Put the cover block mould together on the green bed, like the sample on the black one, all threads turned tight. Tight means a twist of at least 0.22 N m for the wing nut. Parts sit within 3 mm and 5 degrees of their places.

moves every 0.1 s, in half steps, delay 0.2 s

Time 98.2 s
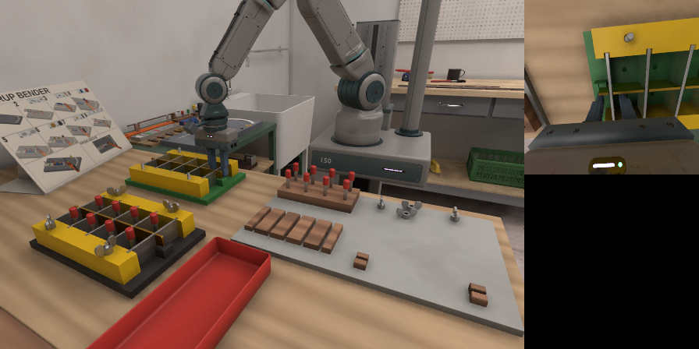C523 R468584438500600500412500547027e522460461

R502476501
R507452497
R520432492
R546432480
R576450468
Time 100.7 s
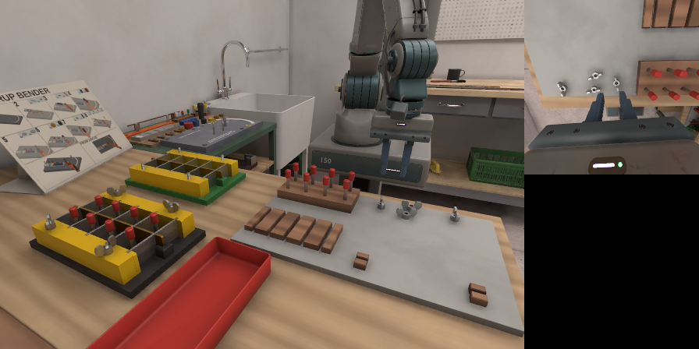C523 R576569395500600500409500541027e572445454

R597524458
R577546467498498499500
R550558478
R523554491e506526451
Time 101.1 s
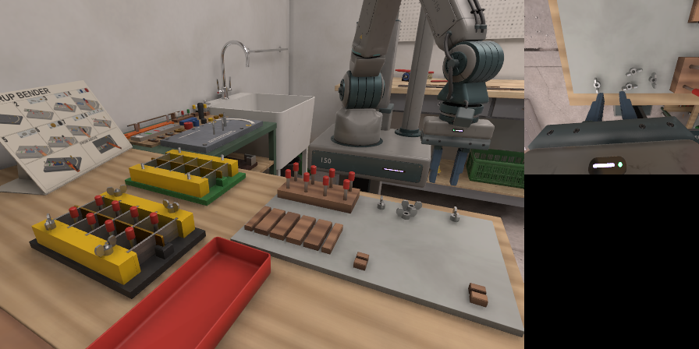C523 R597572387500600500408500540027e578450442

R506536499
R497518501
hold
hold
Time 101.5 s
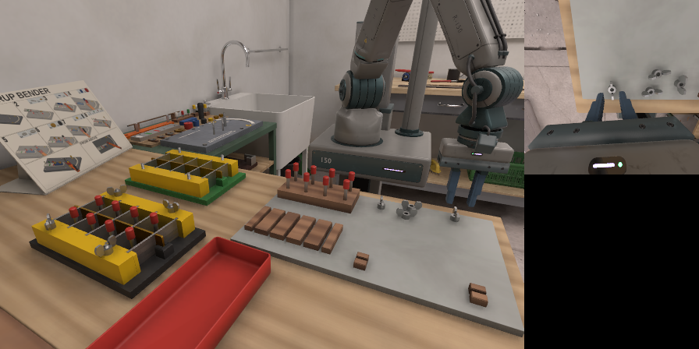C523 R602581385500600500408500539027e579454435

hold
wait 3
R500514500
R500528500
R500538500
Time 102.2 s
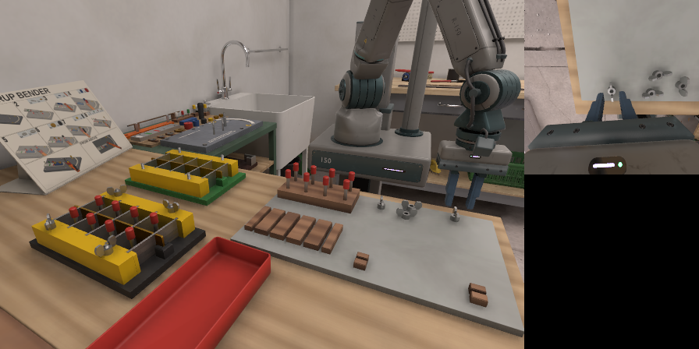C523 R602582385500600500408500539027e579454434

R500536500
R499526502
hold
R500502500500500500500
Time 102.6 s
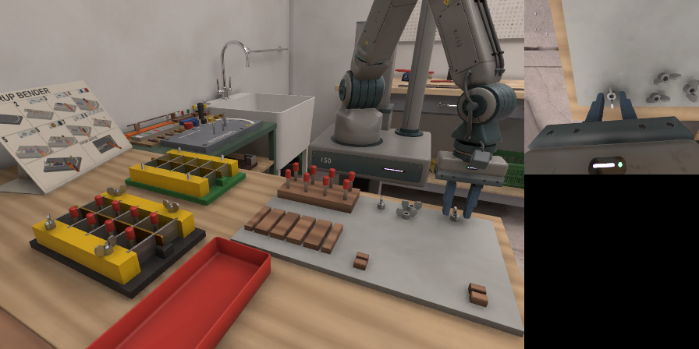C523 R602589385500600500408500539027e580458429

hold
hold
hold
R500498500500500500473
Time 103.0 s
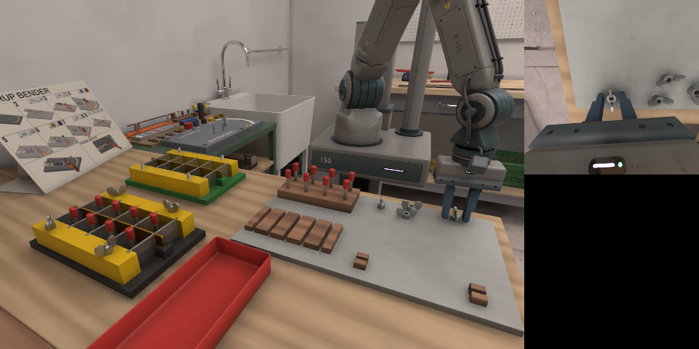C523 R602590385500600500408500539027e580458429

hold
hold
hold
R500498500
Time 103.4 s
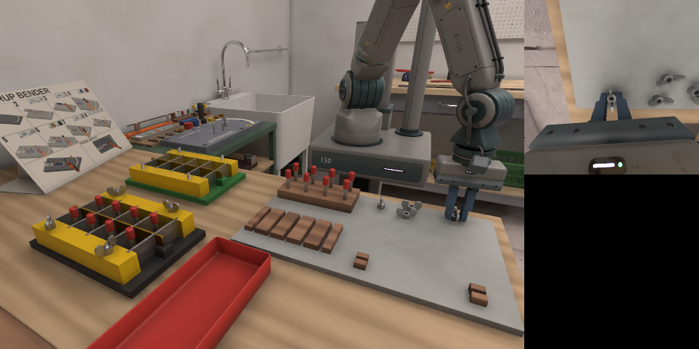C523 R602590385500600500408500539016e580458429

R500484500
R497464501
R491434506
R481414511
R457414525500502500500
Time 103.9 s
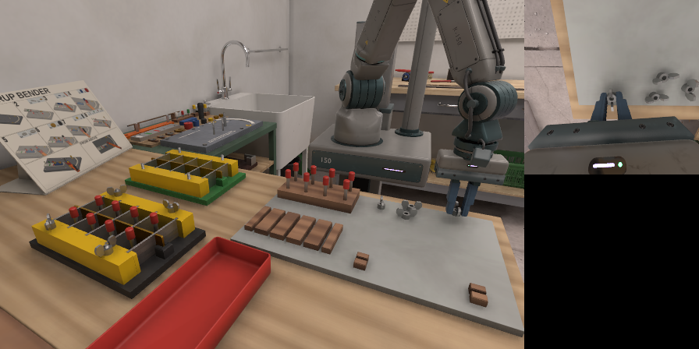C523 R601583385500600500408500539016e579454434

R434430535
R414456547503504499500
R405478553503504499500
R400492557502504501500
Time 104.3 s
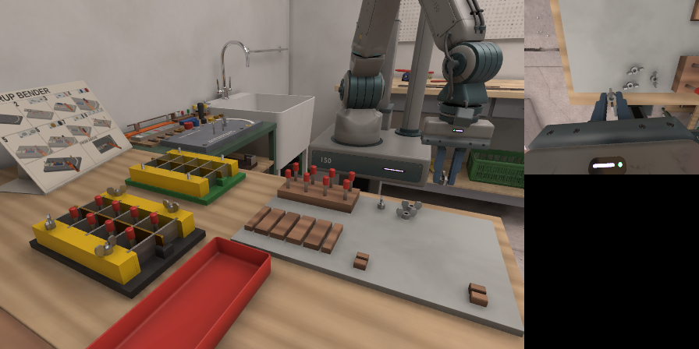C523 R589568391501600500408501540016e573446451

R399496556499504502500
R399498556500504500500
R400498554500506500500
R400498554
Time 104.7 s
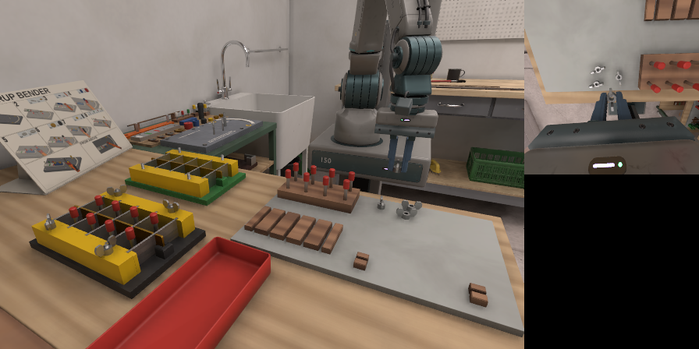C523 R568567402501600500410501543016e570443461

R402498555502504501500
R402498555502504501500
R400498554502504501500
R399498556499504502500
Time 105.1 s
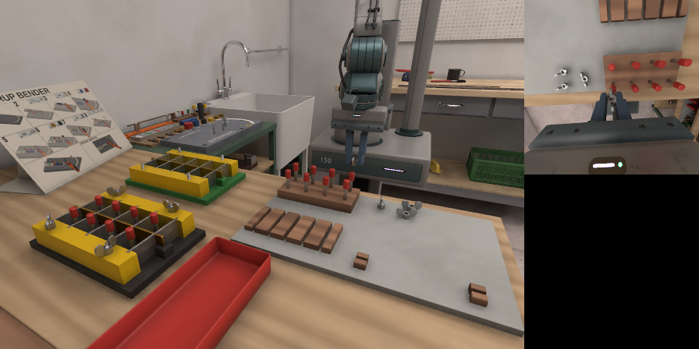C523 R548567413501600500411501546016e567442468

R399496556499504502500
R402496555500504500500
R401498552502504501500
R400498554502504501500
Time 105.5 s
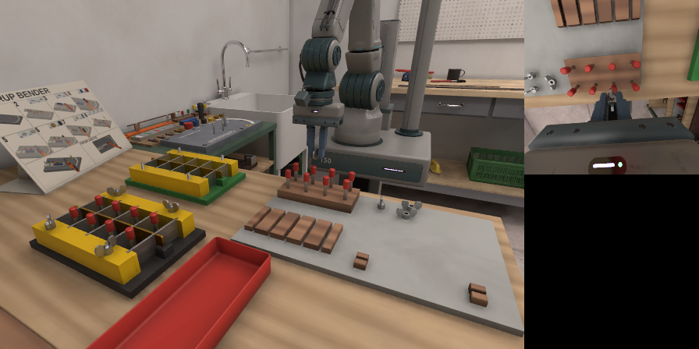C523 R527566424501600499412501548016e563442470

R399498556502504501500
R399498556500506500500
R400498554
R400498554502504501500
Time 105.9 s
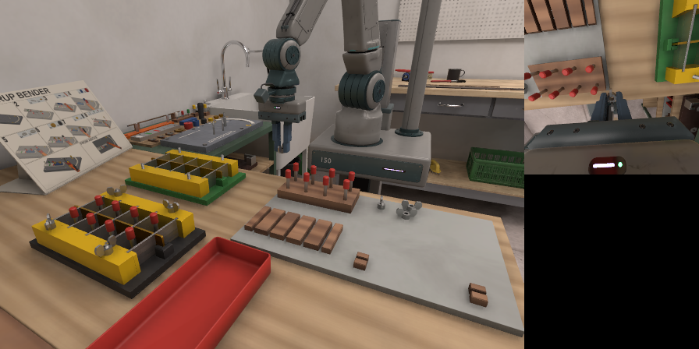C523 R506566435501600500414501551016e556443470

R402498555501504503500
R400498554499504502500
R400496554500504500500
R400496554500504500500
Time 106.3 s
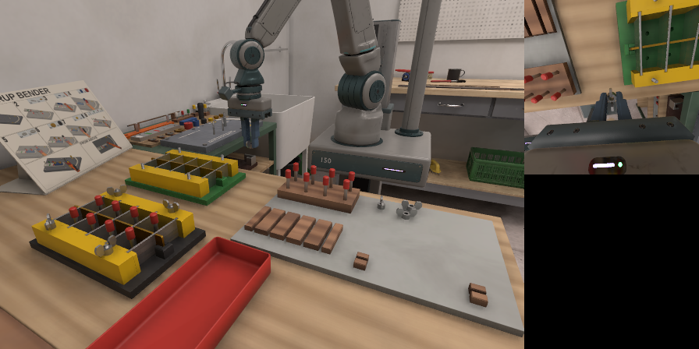C523 R485565446500600499415501553016e545446469

R400498554502504501500
R402498555502506501500
R400498554
R400498554499504502500
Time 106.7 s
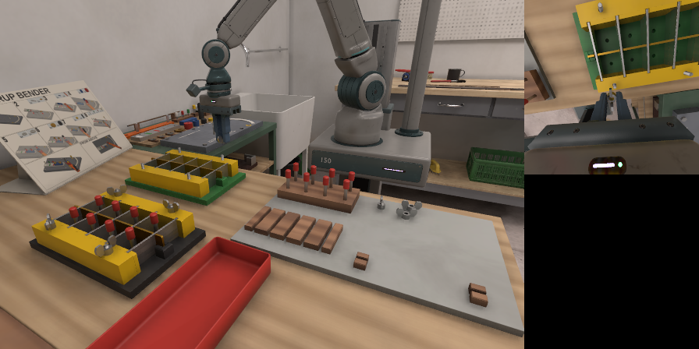C523 R465565457501600500417501556016e532451469

R400498554499504502500
R400500554
R405506550500502500500
R422518542
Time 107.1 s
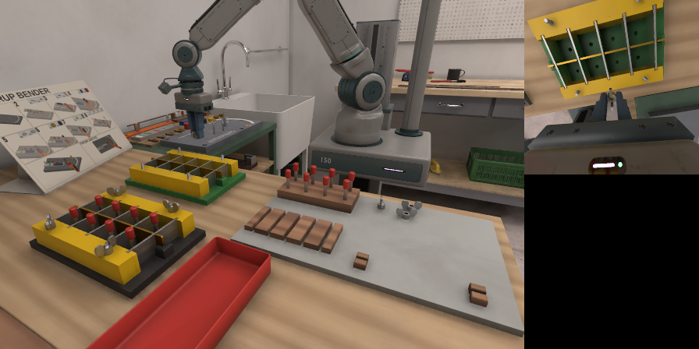C523 R444564468500600499419501558016e519460472

R441530531
R467536517
R488534507
R500522500
